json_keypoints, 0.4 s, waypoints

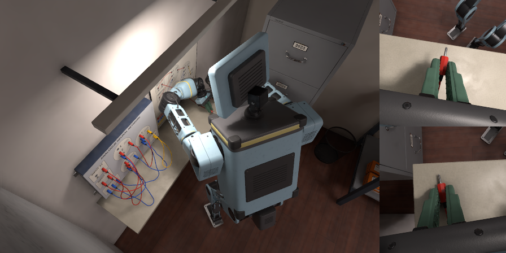R 558 -117 16, -29 -32 -90, -73 68 0, 11. L 475 9 70, -48 -31 -82, -55 84 0, 11. Base. Camera -363 476 1346, 50 -20 -84, -35 -94 1
{"right": {"points": [593.2, -78.9, 124.1, 569.4, -127.7, 15.9, 546.6, -106.6, 15.9]}, "left": {"points": [532.8, 47.1, 168.3, 466.9, 22.5, 69.8, 483.9, -3.5, 69.9]}, "base": [0.0, 0.0, 0.000]}

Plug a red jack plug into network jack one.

{"right": {"points": [586.5, -84.2, 138.9, 559.2, -128.7, 30.3, 544.3, -114.7, 30.3]}, "left": {"points": [532.2, 46.4, 171.8, 469.4, 18.9, 72.8, 480.3, 1.6, 72.8]}}
